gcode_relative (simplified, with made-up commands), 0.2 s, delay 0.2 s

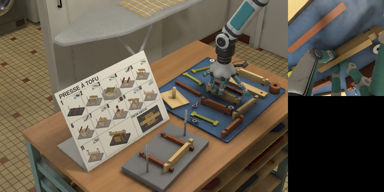R 591 -77 39, 0 0 -100, 14 99 0, 13, tips 0 -15 146, 113 -37 129, 8 12 147, -8 12 147, -113 -37 129. Base. Camera 15 1333 1086, 46 -67 -59, -82 -57 -1

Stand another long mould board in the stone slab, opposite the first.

G91 G1 X0.0 Y-0.1 Z3.1 A0.0 B0.0 C0.0 S0.0
M100 (thumb) 0.0 9.8 -7.1
M100 (index) -2.8 0.9 2.3
M100 (middle) -5.6 -6.6 -5.8
M100 (ring) 4.8 -7.0 -5.5
M100 (little) 2.8 0.9 2.3
